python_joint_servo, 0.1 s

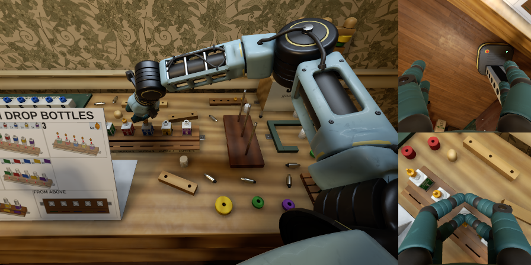R joints 108 33 -114 96 71 -54 153, 610 -104 118, 57 10 -81, 18 -98 0, 0, tips 19 -6 130, 19 7 130, -19 7 130, -19 -6 129. L joints 31 116 -13 119 -61 96 -69, 327 404 242, 0 0 -100, 0 -100 0, 112, tips 19 66 131, 19 -66 131, -19 -66 131, -19 66 131. Torso joints 680. Base. Head -30 48. Camera 118 -38 519, 58 -34 -74, -51 -86 0
right.servo_j([1.882, 0.578, -1.996, 1.680, 1.248, -0.935, 2.664])
right.gripper.move(0.000)
right.move_thumb(0.019, -0.006, 0.130)
right.move_index(0.019, 0.007, 0.130)
right.move_middle(-0.019, 0.007, 0.130)
right.move_ring(-0.019, -0.006, 0.129)
left.servo_j([0.535, 2.019, -0.233, 2.077, -1.066, 1.668, -1.212])
left.gripper.move(0.112)
left.move_thumb(0.019, 0.066, 0.131)
left.move_index(0.019, -0.066, 0.131)
left.move_middle(-0.019, -0.066, 0.131)
left.move_ring(-0.019, 0.066, 0.131)
torso.move(0.680)
base.move(0.000, 0.000, 0.000)
head.move(-0.531, 0.830)

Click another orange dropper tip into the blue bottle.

right.servo_j([1.864, 0.572, -2.005, 1.671, 1.235, -0.923, 2.671])
right.move_thumb(0.019, -0.004, 0.129)
right.move_index(0.019, 0.003, 0.129)
right.move_middle(-0.019, 0.004, 0.129)
right.move_ring(-0.019, -0.004, 0.129)
left.servo_j([0.518, 2.014, -0.215, 2.069, -1.067, 1.672, -1.210])
torso.move(0.679)
